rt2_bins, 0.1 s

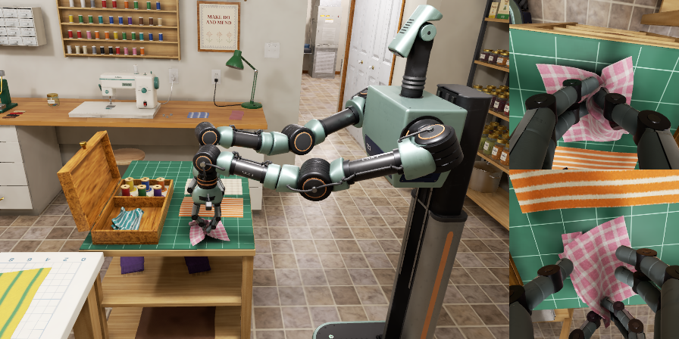R 668 -49 947, 2 2 -100, -100 5 -2, 42, tips 0 -30 145, 12 29 146, -12 29 146. L 662 52 913, 2 -5 -100, 100 5 1, 0, tips 0 7 146, 12 -4 148, -12 -4 147. Base. Camera 610 1148 1582, -8 -92 -40, -100 7 3

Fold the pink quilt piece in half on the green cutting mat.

0 127 128 129 128 128 128 170 128 128 128 128 128 128 128 128 128 127 128 129 128 128 128 255 128 128 128 128 128 128 128 128 128 132 128 128
